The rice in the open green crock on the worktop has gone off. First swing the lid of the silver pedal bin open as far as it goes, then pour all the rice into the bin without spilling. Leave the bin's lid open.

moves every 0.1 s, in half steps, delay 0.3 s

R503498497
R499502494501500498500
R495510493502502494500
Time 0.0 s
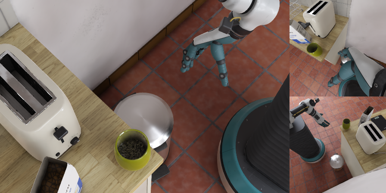C566 R535767384495578438422536551096t515488623i521606624m504606625r487607622l472604602e564700475

R486524491502504488500
R476542488503504481500
R465560489503506474500
R454574493503510471500
R452582499502512470500
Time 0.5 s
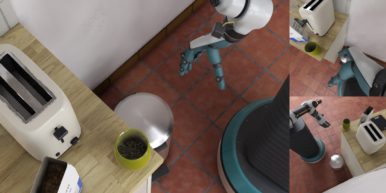C566 R533772382500579439426542553096t515488623i521606624m504606625r487607622l472604602e560702472

R452586504499512470500
R454586508496512471500
R454588514493512471500
R456588521492514472500
R458590525489516475500
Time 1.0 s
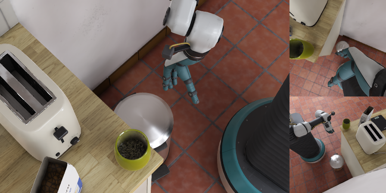C566 R520795383517576438447560560096t515488623i521606624m504606625r487607622l472604602e547719469

R460590532490516478500
R464588537487516481500
R469582540486518483500
R476570538487518487500
R486548530491514492500
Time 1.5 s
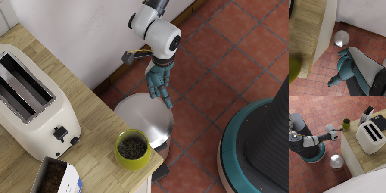C566 R508820390524565428471576558096t515488623i521606624m504606625r487607622l472604602e543738472

R492528519493508496500
R497512510496504499500
R502502504500502500500
hold
hold
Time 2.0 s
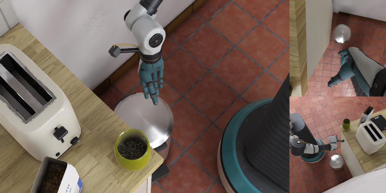C566 R504832397521556420483583553096t515488623i521606624m504606625r487607622l472604602e544747475

hold
hold
hold
R504494498
R504492498
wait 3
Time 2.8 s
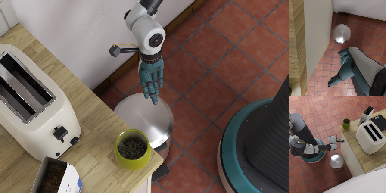C566 R504832397521556420483583554096t515488623i521606624m504606625r487607622l472604602e544747475

hold
R504498498497502500500
R503500497493506499500
R499502494488510498500
R498504493486514498500
R498506490481516497500
R496508489477520496500
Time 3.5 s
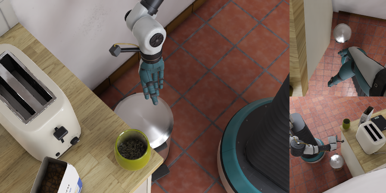C566 R504832396519553417485585551096t515488623i521606624m504606625r487607622l472604602e545750477

R492510491475524495500
R491510492473528495500
R488512493473530495500
R485514496471534494500
R486518498467538493500
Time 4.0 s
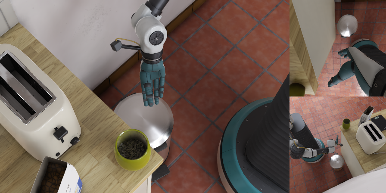C566 R501835393504535406497594535096t515488623i521606624m504606625r487607622l472604602e549761482

R486522504468542492500
R485528508469546490500
R485532511471546488500
R487538515470548486500
R492546519472550484500
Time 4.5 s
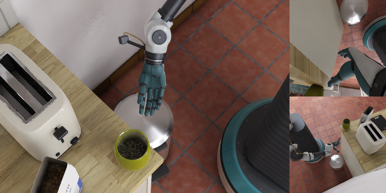C566 R496839392475511404509599509096t515488623i521606624m504606625r487607622l472604602e558776487

R499554523473552483500
R506560524477550481500
R514568524480550478500
R522572524481550476500
R532576521482548475500
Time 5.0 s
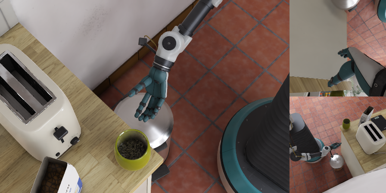C566 R491852399431493428520594471096t515488623i521606624m504606625r487607622l472604602e577802485

R541578516483544473500
R548580511486542470500
R555576506487538471500
R558574502490534471500
R562570497492532472500
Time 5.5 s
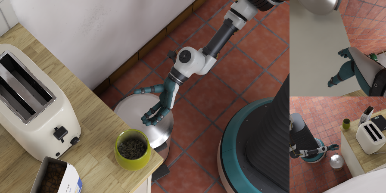C566 R497871406408501462522583449096t515488623i521606624m504606625r487607622l472604602e593816478

R563564493493528474500
R563556490492524475500
R556546486494520476500
R551540485495518481500
R543532486496514483500
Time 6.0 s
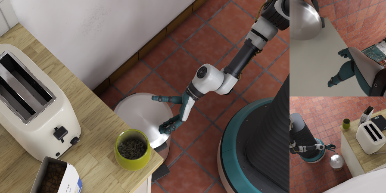C566 R514894407404526493524570433096t515488623i521606624m504606625r487607622l472604602e611826466

R536524491497510487500
R525514492498506490500
R515508494
hold
hold
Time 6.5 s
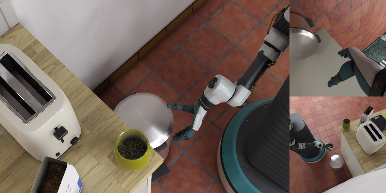C566 R525903405408540504525564427096t515488623i521606624m504606625r487607622l472604602e617828460

hold
hold
hold
R498498499
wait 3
R501502498
R500514500501500498500e497514500
R502526501e497528500
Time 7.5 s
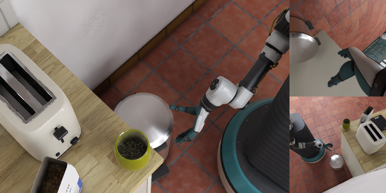C566 R527905404410542505525563426096t515488623i521606624m504606625r487607622l472604602e618829459

R503540500e497538500
R501548498e497542495
R501546498e497542497
R500540500e497540500
R500538500e497540500
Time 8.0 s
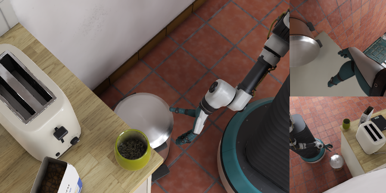C566 R527914405410543505526563427096t515488623i521606624m504606625r487607622l472604602e617836458

R501538498e497540500
R501536498e499538502
R501534498e499538502
R500536500e497538500
R500532500e497538503
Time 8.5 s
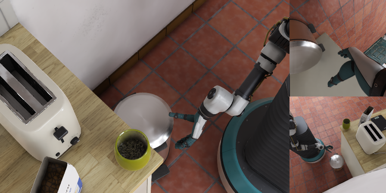C566 R527926405410543505526563427096t515488623i521606624m504606625r487607622l472604602e617847458

R501536498e497540500
R500534497e497540500
R498522496e498536506
R498508496e499524507
hold
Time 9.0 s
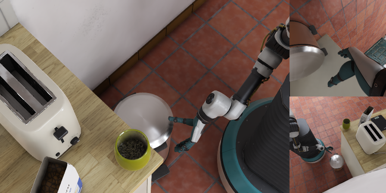C566 R527936405410543505526563427096t515488623i521606624m504606625r487607622l472604602e616857459

hold
R502498501
hold
hold
R497506497502502501500
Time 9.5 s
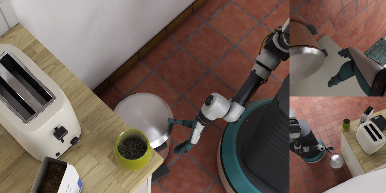C566 R527937404410543505526563427096t515488623i521606624m504606625r487607622l472604602e616860460

R494514495503504500500
R489532488507510495500
R481550482512514492500
R475562479516518490500
R473568480519520490500
R476562482520518488500
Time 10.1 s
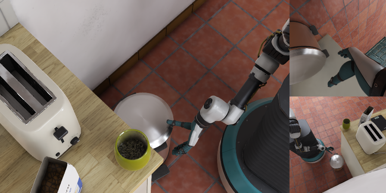C566 R525943403411544511523565428096t515488623i521606624m504606625r487607622l472604602e613863451

R479554485519518487500
R481548492516520487500
R482540503516520490500
R483522520512514495500
R487506534507510501500
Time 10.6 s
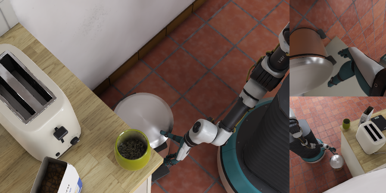C566 R518960399420549535518575436096t515488623i521606624m504606625r487607622l472604602e599867427

R494490539501506506500
R499478533497504510500
R500464521493504515500
R502450507489504517500
R503434503486508520500
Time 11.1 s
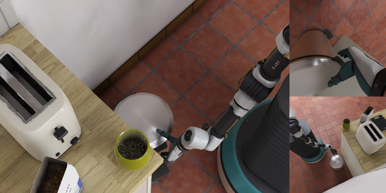C566 R514963406424546546512579440096t515488623i521606624m504606625r487607622l472604602e595866427

R503424505485510521500
R501416514484514523500
R499410520484518523500r500498501
R497408526485520524500
R494408532485522524500
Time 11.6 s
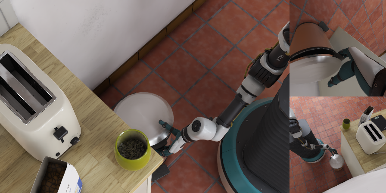C566 R515947408421539547494572431096t515488623i521606624m504607625r488608621l472604602e605866443

R491412539485524524500m499499500
R488416545485526524500
R486424548486526523500r500501499
R481430554488528524500m499498500
R477440559489528522500
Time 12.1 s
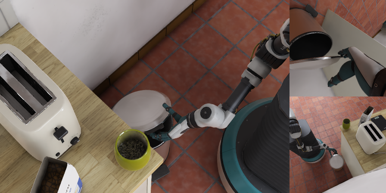C566 R513924418424531557466556425096t515488623i521606624m505608625r488606622l472604602e609861458

R474448562491528521500m499497501
R470454564489530519500m499497501
R469462565489532519500
R466468566490532518500
R465472567490532515500m499498500
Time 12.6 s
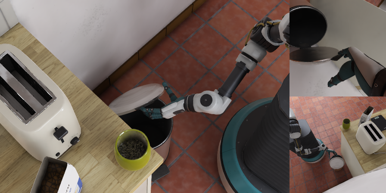C566 R507907434436524573438538432096t515488623i521606624m504607625r488607621l472604602e602855469

R466478566488532514500
R466484563488532514500
R468490554487530513500m500499500
R471494544487526510500m501501500
R482498531489520507500
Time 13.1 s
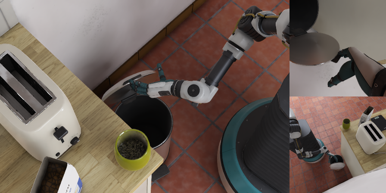C566 R499900451454525585417522448096t515488623i521606624m503605625r488607621l472604602e593850474

R489498519491514505500
R495498509
Rm500501500
hold
hold
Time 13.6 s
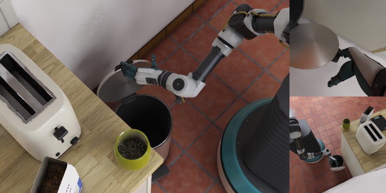C566 R493900462471532590406510466096t515488623i521606624m504606625r488607621l472604602e585848474

hold
R506496492
R508494484496502502500
R505492478488508505500
R501488477478512508500
R500482472473514511500
R500478466471514513500
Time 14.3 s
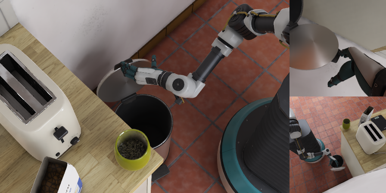C566 R493900461471533590406509467096t515488623i521606624m504606625r488607621l472604602e585848473

R502472457468514513500
R504466451468514513500
R506462445470514514500
R505458444470514514500
R506454443470512514500
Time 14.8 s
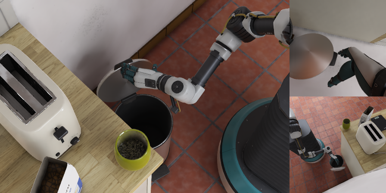C566 R494896451478555581402491480096t515488623i521606624m504606625r488607621l472604602e583849471

R506452443470512514500
R508450444470512514500
R508448444470512514500
R508446444468510513500
R509444445468510513500
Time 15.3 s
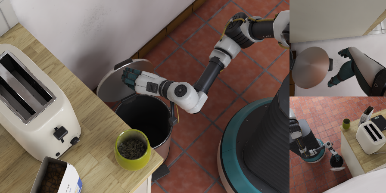C566 R495886436479572567403476495096t515488623i521606624m504606625r488607621l472604602e581851466

R509442445468510513500
R509440445468510513500
R511442446468508513500
R511440446468508513500
R511438449467508511500
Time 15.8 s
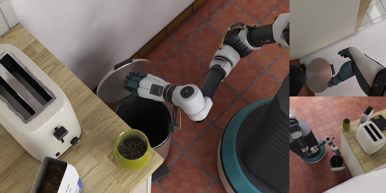C566 R497871419474587543408465515096t515488623i521606624m504606625r488607621l472604602e579855457

R511438452467508511500
R511438452467506511500
R510436454467506511500
R512434455465506510500
R513436456465506510500
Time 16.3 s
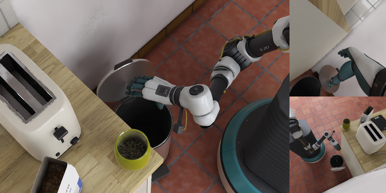C566 R499857405467592520413462532096t515488623i521606624m504606625r488607621l472604602e577858447

R513436456465506510500
R512436458467504509500
R512434458467504509500
R512434461467504509500
R514434462465504507500
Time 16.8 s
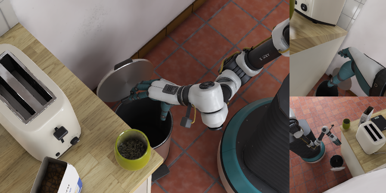C566 R501841392459591492419467548096t515488623i521606624m504606625r488607621l472604602e576860432

R514434462464504509500
R515434463464504509500
R515434463465502507500
R514432465465502507500
R513434466466502506500
